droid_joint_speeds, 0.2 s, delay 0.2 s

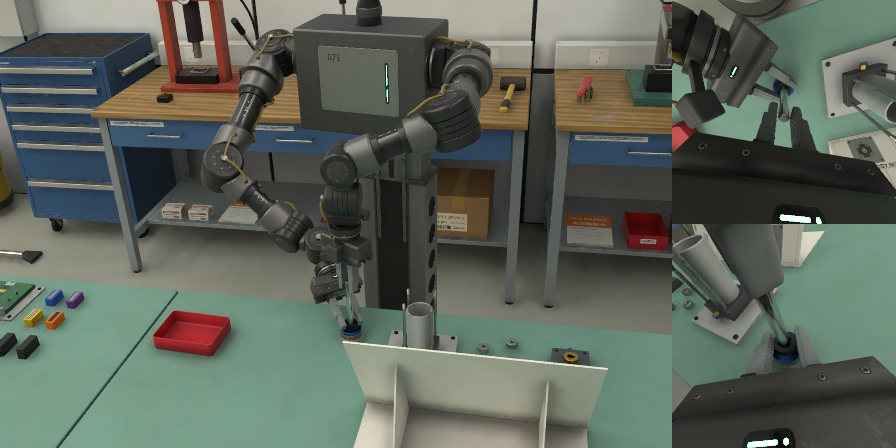R joints 61 4 -121 82 16 -38 -98, 532 137 44, 59 63 -50, 73 -69 0, 30. L joints 92 16 -111 92 -69 1 -33, 531 136 142, 0 0 -100, 31 95 0, 19. Torso joints 801. Camera 1760 751 1018, -79 -41 -47, -43 90 -6

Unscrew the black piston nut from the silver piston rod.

[0.02, 0.01, 0.01, 0.04, -0.02, -0.02, 0.01, 1.00, 0.06, -0.02, -0.07, 0.01, 0.04, 0.06, 2.10, 0.83, -0.012]
